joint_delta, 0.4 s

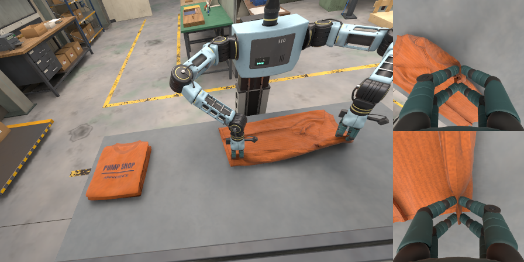R joints 90 50 -122 108 78 -59 68, 417 -217 862, 0 0 -100, 99 -12 0, 0, tips 19 -9 129, 19 7 128, -19 8 129, -19 -8 128. L joints 92 50 -100 101 -90 81 14, 484 210 994, 0 0 -100, 80 -60 0, 0, tips 18 10 129, 19 -6 128, -19 -5 128, -19 5 128. Torso joints 771. Base. Camera 973 -352 1635, -70 -6 -71, 6 99 -13

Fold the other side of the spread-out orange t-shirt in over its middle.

R494479514454525498470500t500519490i500474483m500473482r500528482 L500501500501500500500500t500481490i500526484m500525484r500475484 B484500500
